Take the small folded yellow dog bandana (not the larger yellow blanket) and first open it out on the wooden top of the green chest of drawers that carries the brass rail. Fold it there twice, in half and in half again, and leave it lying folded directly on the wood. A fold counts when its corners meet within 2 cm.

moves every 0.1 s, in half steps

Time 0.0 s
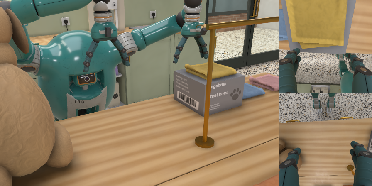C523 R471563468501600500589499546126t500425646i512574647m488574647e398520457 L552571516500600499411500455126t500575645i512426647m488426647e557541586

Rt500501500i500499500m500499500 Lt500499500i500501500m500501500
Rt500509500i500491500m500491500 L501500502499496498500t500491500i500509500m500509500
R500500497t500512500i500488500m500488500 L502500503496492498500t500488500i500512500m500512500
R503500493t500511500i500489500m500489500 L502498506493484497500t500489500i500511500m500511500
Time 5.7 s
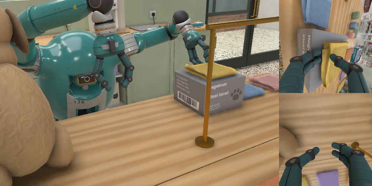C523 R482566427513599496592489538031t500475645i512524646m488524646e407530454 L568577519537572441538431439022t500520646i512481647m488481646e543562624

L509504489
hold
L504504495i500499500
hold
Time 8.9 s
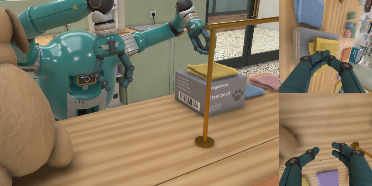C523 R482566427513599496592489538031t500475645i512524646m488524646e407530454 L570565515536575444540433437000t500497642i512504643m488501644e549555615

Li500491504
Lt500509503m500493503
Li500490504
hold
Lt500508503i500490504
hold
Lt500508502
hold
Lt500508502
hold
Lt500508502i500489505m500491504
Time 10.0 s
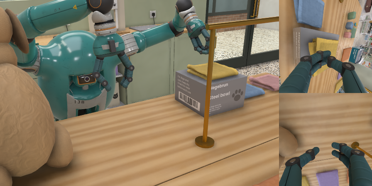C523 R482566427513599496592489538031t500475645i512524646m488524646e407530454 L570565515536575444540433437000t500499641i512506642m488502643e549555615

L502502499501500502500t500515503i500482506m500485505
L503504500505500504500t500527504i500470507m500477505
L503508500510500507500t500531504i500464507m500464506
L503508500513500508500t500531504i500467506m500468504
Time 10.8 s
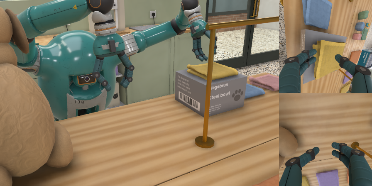C523 R482566427513599496592489538031t500475645i512524646m488524646e407530454 L571569516528585456546448428048t500533644i512469648m488468648e551552609

L504508499513500508500i500501499m500501499
L504510499513500508500m500501500
L503510500511500509500t500499501m500501500
L504510502510498507500i500501500m500501500
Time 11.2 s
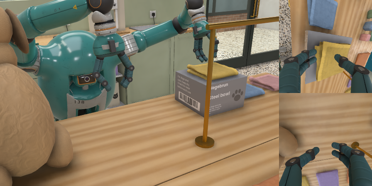C523 R482566427513599496592489538031t500475645i512524646m488524646e407530454 L572571516523590464549457424046t500532645i512469647m488469647e553550605

L506510501512498506500m500501500
L504508499513500508500t500499500
L503508500513500508500m500501500
L506510501512500506500t500498500i500501500m500502500
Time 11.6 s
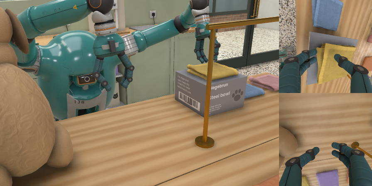C523 R482566427513599496592489538031t500475645i512524646m488524646e407530454 L573573516518595473551468420044t500531646i512470647m488470647e555549601

L506508501510500507500t500499500
L503506500509498506500
hold
hold
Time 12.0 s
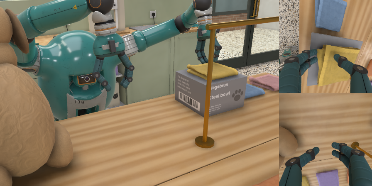C523 R482566427513599496592489538031t500475645i512524646m488524646e407530454 L573574516515596478553473419042t500530646i512471647m488471647e556548597

hold
L497508502505500504500
L494516502507500507500
L496520501505500504500
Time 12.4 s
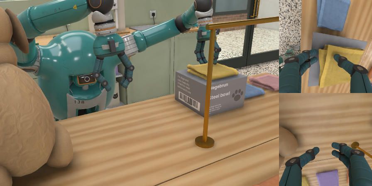C523 R482566427513599496592489538031t500475645i512524646m488524646e407530454 L572576517512597481553478418042t500530646i512471647m488471647e556548597

L498518501
L498510501
hold
hold
Lt500499500
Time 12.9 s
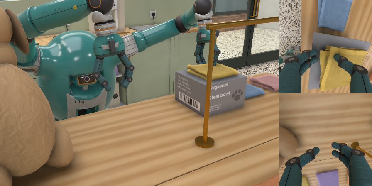C523 R482566427513599496592489538031t500475645i512524646m488524646e407530454 L572578517512598482553478418042t500531646i512471647m488472647e556548597

Lt500495500i500505500m500505500
L500502500504500502500i500506500m500506500
Lt500495500i500506500m500506500
L502502499504500502500t500495500i500506500m500506500
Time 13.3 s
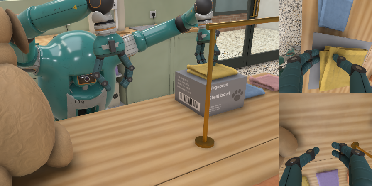C523 R482566427513599496592489538031t500475645i512524646m488524646e407530454 L572578517511598483554480418033t500527646i512476647m488477647e556548596

Lt500494500i500506500m500506500
L500502500502500503500i500506500m500506500
L500500500505500504500t500494500i500506500m500506500
L502498499512502506500t500494499i500506499m500506499
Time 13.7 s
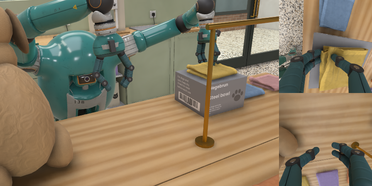C523 R482566427513599496592489538031t500475645i512524646m488524646e407530454 L572578517509599487554484417022t500522646i512483647m488484647e556547595

L502496499517500510500t500494499i500506499m500507499
L502496496520500515500t500494500i500506500m500506500
L502494496520500515500t500495500i500505500m500505500
L502496499517500510500t500495500i500505500m500505500e503486463
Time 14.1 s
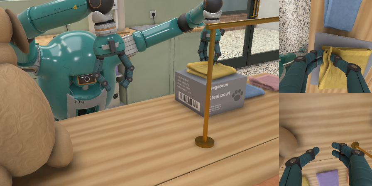C523 R482566427513599496592489538031t500475645i512524646m488524646e407530454 L572577516500600499555499416012t500518646i512488647m488489647e558545585

L502498499512500506500t500494500i500506500m500506500
L500496500t500493499m500506499
L500498500t500498499i500506499m500507499
L500498500496500498500i500508499m500508499
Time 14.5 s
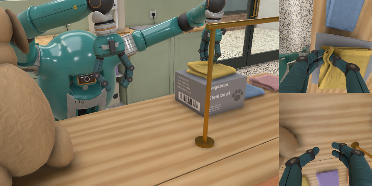C523 R482566427513599496592489538031t500475645i512524646m488524646e407530454 L572576516497600504554505416008t500517647i512492648m488492648e558544582

L500498500495500496500
L501498502t500496499i500505499m500505499
L500496500497500500500t500485494i500509495m500510495
L500486497492500496500t500474488i500517490m500518490
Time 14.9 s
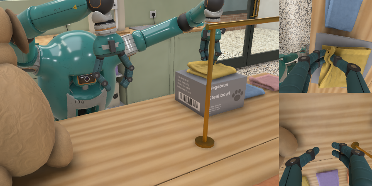C523 R482566427513599496592489538031t500475645i512524646m488524646e407530454 L572575516499600501554501416005t500517647i512495647m488495648e558544584

L502476496486500490500t500468483i500522487m500523486
L502468496481500487500
L502464496477500485500
L501466494478500486500m500521488
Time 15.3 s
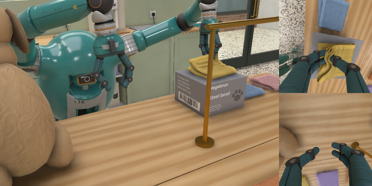C523 R482566427513599496592489538031t500475645i512524646m488524646e407530454 L573568515509599485554483417002t500516646i512496646m488497647e557544589

L502474496483500490500
L502486499491500494500
hold
hold
hold
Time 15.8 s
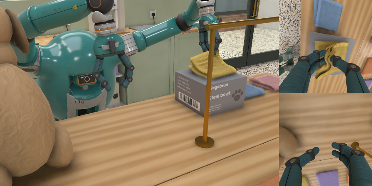C523 R482566427513599496592489538031t500475645i512524646m488524646e407530454 L573565515513597480553476419002t500516646i512497646m488497646e557545591

L498512501509500506500
L498526504518500512500
L497536507523500515500
L499540508526500516500
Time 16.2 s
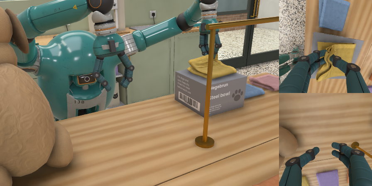C523 R482566427513599496592489538031t500475645i512524646m488524646e407530454 L573570516506599491554489417002t500516646i512496646m488497647e557544588

L497538507524500517500
L497530507520500515500i500520489
L498518504513500508500t500479490i500512493m500512493
L498506501507500503500t500494497i500496498m500496498
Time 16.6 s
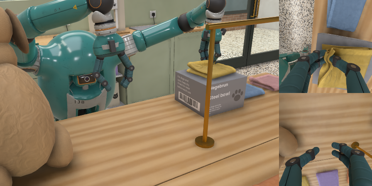C523 R482566427513599496592489538031t500475645i512524646m488524646e407530454 L572576517496600506554507416002t500515645i512496646m488496647e558544582

L500502503504500502500t500505500i500485500m500485500
L500502503505500504500t500507500i500484500m500484500
L498500501505500504500t500508501i500486501m500485500
L500500500504500502500t500507501i500493501m500492500
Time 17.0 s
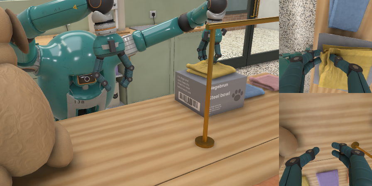C523 R482566427513599496592489538031t500475645i512524646m488524646e407530453 L572576518494599509554511417022t500519645i512480646m488481647e558544581

L500502500504500502500t500506501i500499500m500498500
L500502500504500502500m500502500
Lt500499500m500502500
Lt500494499i500504499m500504499
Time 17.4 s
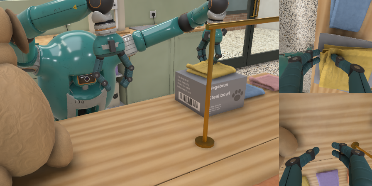C523 R482566427513599496592489538031t500475645i512524646m488524646e407530454 L572576518493599512554514417026t500522645i512479646m488479646e559544579

Lt500491497i500506498m500505498
Lt500493498m500504499
Lt500497500i500503500m500502500
L500498503501500502500t500501501i500499501m500499501e497490502
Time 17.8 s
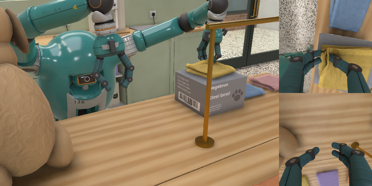C523 R482566427513599496592489538031t500475645i512524646m488524646e407530453 L572577518493599512554514417014t500515643i512484645m488483645e559544579

L499496506504500502500t500505502i500496501m500497501e496486501
L498496504505500504500t500508502i500494501m500495501e495486496
R500500500 L497498502505500504500t500508501i500494501m500495501e495488496
Lt500507501
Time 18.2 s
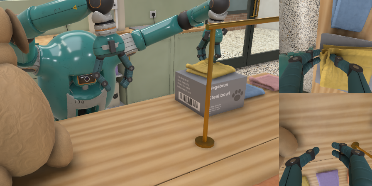C523 R482567427513599496592489538031t500475645i512524646m488524646e407530453 L571576519491598514554517417023t500520645i512480646m488480646e557541579

Lt500506500m500498500
Lt500504501
Lt500503501
Lt500503501i500501500m500501500
L502502499500500497500t500496500i500505500m500505500
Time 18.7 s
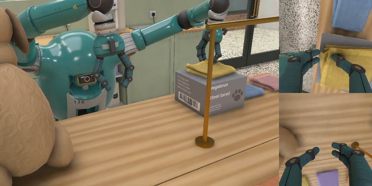C523 R482566427513599496592489538031t500475645i512524646m488524646e407530454 L571576519491598515554518417031t500525646i512477647m488477647e557541579

L502504496503500490500t500495500
L503502493505500487500t500495500i500505500m500505500
L503502493505500487500t500495500i500505500m500505500
L502500496504500492500t500495500i500505500m500505500
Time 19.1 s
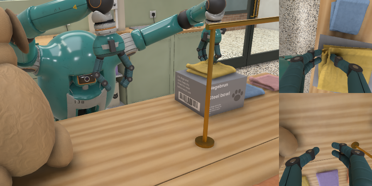C523 R482566427513599496592489538031t500475645i512524646m488524646e407530454 L572576517500598518555515418018t500519645i512483647m488483647e557540578

L502498496t500495500i500505500m500505500
L504498495t500495500i500505500m500505500
L504498495t500495500i500505500m500505500
L504496495t500495500i500505500m500506500
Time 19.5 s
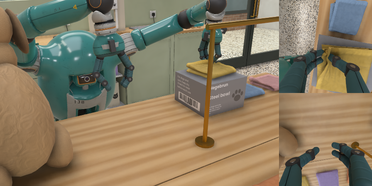C523 R482566427513599496592489538031t500475645i512524646m488524646e407530454 L573575516500598519555516418008t500514646i512489647m488488647e557539576

L504496495t500495500i500506500m500506500
L502496496t500494500i500506500m500507500
L502496499t500494499i500507499m500508499e496490498
L500494500t500498499i500508499m500509498
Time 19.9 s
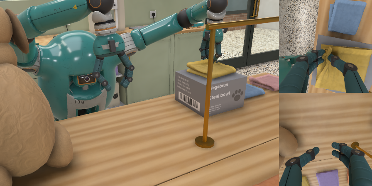C523 R482566427513599496592489538031t500475645i512524646m488524646e407530454 L573574516500598519555516418005t500512647i512491648m488490649e557538575

Li500509499m500506498
L500490500493500497500t500489496i500509496m500510496
L500480497483502493500t500478490i500515492m500517492
L502470496471502491500t500469483i500521487m500524487
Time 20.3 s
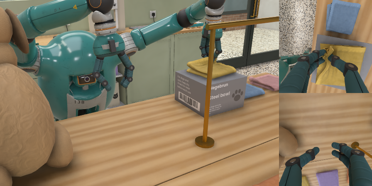C523 R482566427513599496592489538031t500475645i512524646m488524646e407530454 L573571515503599510555506417002t500512647i512494648m488492648e557538578

L502464496463502490500t500469482i500523487m500525486
L503466498465502488500
L503470498469500490500
L503478498478500494500
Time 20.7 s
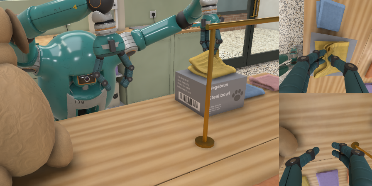C523 R482566427513599496592489538031t500475645i512524646m488524646e407530454 L574564514511598484554481418000t500512646i512495647m488493647e556542587

hold
hold
hold
hold
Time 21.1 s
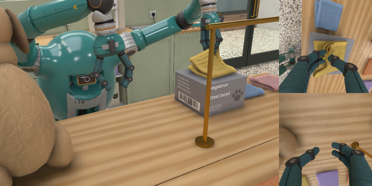C523 R482566427513599496592489538031t500475645i512524646m488524646e407530454 L574563514511598483553479418000t500512646i512495647m488493647e556542589

L498514501513500508500
L498528504524500517500
L500538503532500521500
L498540504536500523500
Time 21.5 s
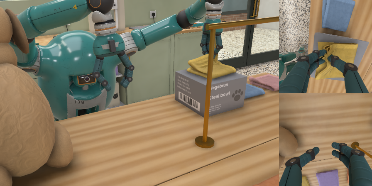C523 R482566427513599496592489538031t500475645i512524646m488524646e407530454 L573570515499600502554502416000t500511646i512494647m488493647e557540583

L498538504533500523500
L498534504528500519500t500471483i500521488e497484458
L498520504519500513500t500479489i500513492m500515492e495480472
L498504504512500506500t500496496i500498497m500499497e493482483
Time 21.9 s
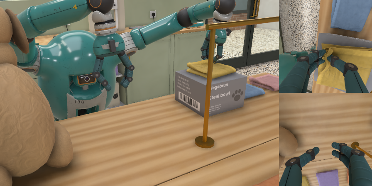C523 R482566427513599496592489538031t500475645i512524646m488524646e407530454 L573575516486597521553525419001t500511646i512493647m488492648e556537573

L498502504508500504500t500509500i500488500m500489499
L500502503508500504500t500512500i500486500m500488499e493484487
L498500501508500504500t500512501i500487501m500488500
L498498501506500505500t500509501i500494500m500494500e491480484
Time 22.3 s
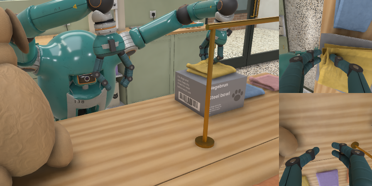C523 R482566427513599496592489538031t500475645i512524646m488524646e407529454 L572575517483595527552531420024t500521645i512480647m488480647e555534570

L500500503507500507500t500507501i500499500m500498500e488480484
L500498500506500505500m500501500
L500500500504500502500t500499500i500502500m500502500e494490492
Lt500493499i500504499m500504499
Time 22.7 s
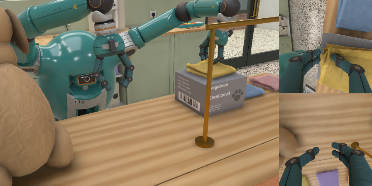C523 R482566427513599496592489538031t500475645i512524646m488524646e407530454 L572575517480593530551536422025t500523645i512480647m488480647e553530567

Lt500490497i500507498m500506498
Lt500491497m500506498
Lt500496499i500503499m500503499
Lt500500501m500501500
Lt500502502i500499501m500499501
Lt500502501
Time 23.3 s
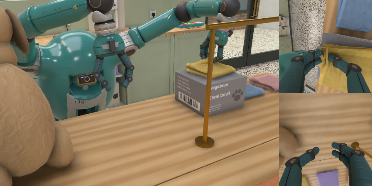C523 R482566427513599496592489538031t500475645i512524646m488524646e407530454 L572575517480593530551536422014t500515644i512485646m488484646e553530567

Lt500502501i500499501
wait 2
L499498498494496495500t500493497i500506498m500506498
L499496498483492487500t500484493i500513495m500514495e510516537
L499496498485492489500t500477488i500519492m500519492
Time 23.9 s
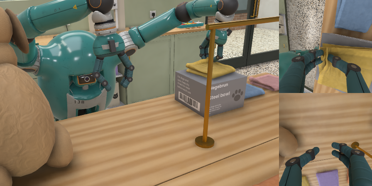C523 R482566427513599496592489538031t500475645i512524646m488524646e407530454 L572574517484596524554529421004t500510642i512489644m488488644e554532571

L502498496495492496500t500481490i500516493m500516493
L503498493500494500500t500482491m500515494e504506495
L504498495m500515494e504508495
L503500498i500514494e502506496
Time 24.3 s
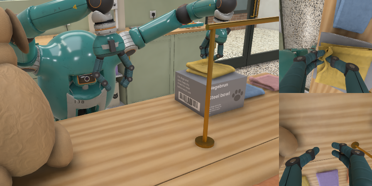C523 R482566427513599496592489538031t500475645i512524646m488524646e407530454 L573574516485597521558526423000t500508642i512492644m488490644e555533572

L502498496t500482490i500515494m500516493e501504494
L500496497496500498500e504506502
L500498500495500496500i500515493m500517493e503510515
L500498503494500495500t500481490e504510517
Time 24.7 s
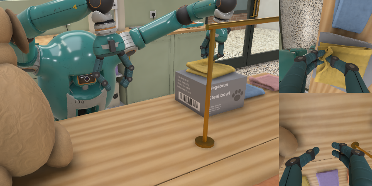C523 R482566427513599496592489538031t500475645i512524646m488524646e407530454 L573574515486597519558524422000t500508642i512492644m488490644e555535573

L500498503493500493500
L500490500486502490500i500515493
L500478497481504487500t500480489e504514529
L502468496476506483500i500516493m500517492e504520534
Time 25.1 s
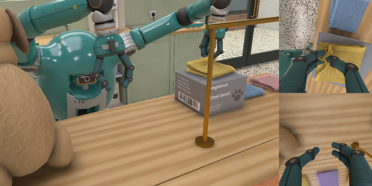C523 R482566427513599496592489538031t500475645i512524646m488524646e407530453 L573571515493599509558511420000t500508643i512492644m488490645e556537578

L502464496470506479500e504522539
L502466496470506479500e502522540
L500470497476506483500m500517492
L500482497485504489500
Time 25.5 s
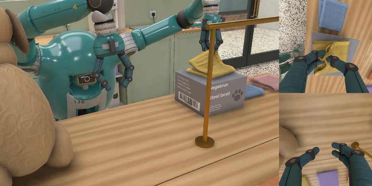C523 R482566427513599496592489538031t500475645i512524646m488524646e407530454 L574564514508599488554486417000t500508643i512493645m488491645e557541586

Lt500479488
L502500499
hold
hold
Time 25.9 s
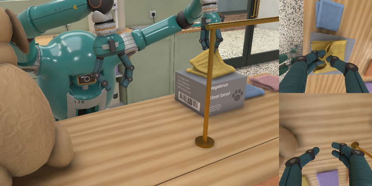C523 R482566427513599496592489538031t500475645i512524646m488524646e407530454 L574563514510598485553482417000t500508643i512493645m488491645e557541587

L497490500496494498500
L492474496490488497500
L487452492481480494500
L482430488471470491500
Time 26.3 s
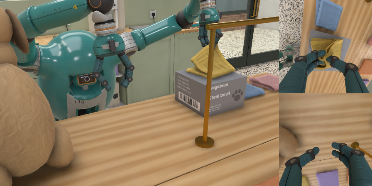C523 R482566427513599496592489538031t500475645i512524646m488524646e407530454 L572557512514597479560475424000t500508643i512493644m488491645e556541588

L475420486467464492500
L470418482467464494500e499492491
L462418478466464500500
L453416475464462504500
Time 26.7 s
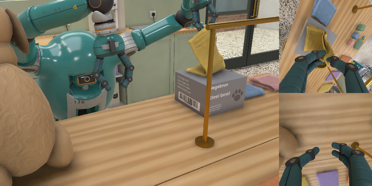C523 R482566427513599496592490538031t500475645i512524646m488524646e407530454 L566539508525588460576457452000t500508643i512494644m488491645e556539586

L445416471461462508500
L439422470461462511500m500517492
L438436468463464514500i500515493
L440456467467468516500
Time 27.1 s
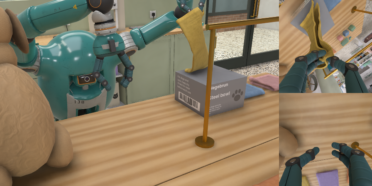C523 R482566427513599496592489538031t500475645i512524646m488524646e407530454 L554523502532578446587454484000t500508643i512494644m488491645e554532580

L440478467474472519500
L438496465477472524500
L438514465480474524500
L440530467484478522500
